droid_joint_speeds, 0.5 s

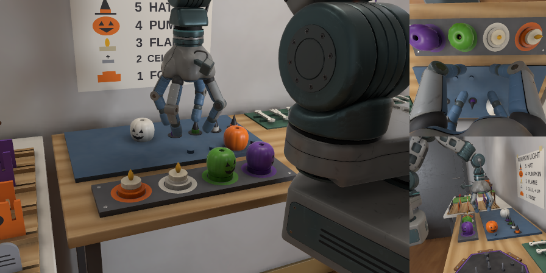R joints -69 82 25 108 0 48 -38, 486 72 99, -1 0 -100, 90 43 -1, 72, tips 0 -45 157, 46 0 157, 0 46 157, -46 0 157. Torso joints 573. Camera -85 557 377, 67 -63 -38, -67 -74 4

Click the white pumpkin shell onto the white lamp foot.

[0.48, -0.65, 0.51, -0.86, 0.00, 0.35, 0.18, 0.55, 0.000, 0.000, 0.000, 0.000, 0.000, 0.000, 0.000, 0.000, 0.000, 0.000, 0.000, 0.000, 0.001]
